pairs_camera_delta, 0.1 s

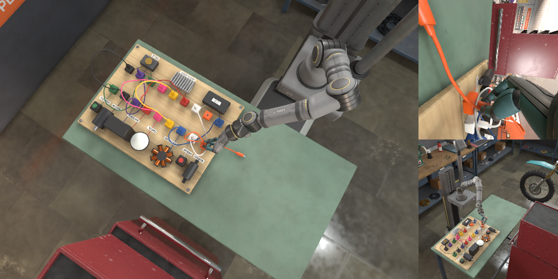R -13 19 1147, -71 -6 70, -41 84 -35, 0, tips 9 31 104, 13 49 107, 6 38 53. Base. Camera 1159, 0 -24 -97

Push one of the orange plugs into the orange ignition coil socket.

position x=+0 y=-2 z=+5 rotation rx=+0.8 ry=+0.2 rz=-0.6 thumb thumb_x=+7 thumb_y=+30 thumb_z=-15 index index_x=+8 index_y=-37 index_z=-21 middle middle_x=+0 middle_y=+0 middle_z=-1 | base forward=+0 left=+0 turn_left=+0.0
